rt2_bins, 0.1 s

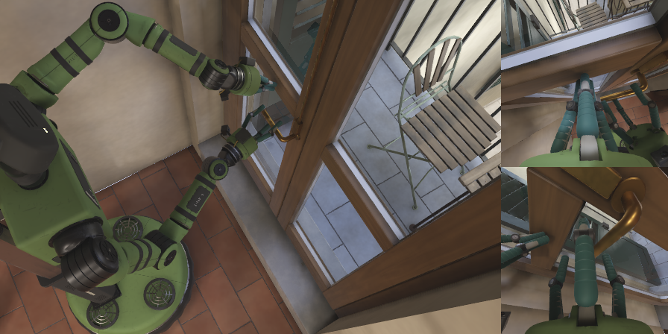R 666 -5 1095, 97 25 2, 23 -84 -50, 71. L 700 56 1171, 75 -13 -65, 6 -96 26, 3. Camera 235 -517 2384, 22 29 -93, 86 -50 4

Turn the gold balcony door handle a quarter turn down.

0 125 129 130 128 127 128 78 129 128 128 128 128 128 238
